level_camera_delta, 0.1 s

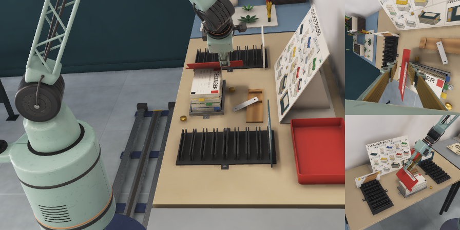R 94 766 1489, 9 77 63, -10 64 -76, 40. Camera 942, -8 56 83, 99 13 0

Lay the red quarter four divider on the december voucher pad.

R500506503493500502540
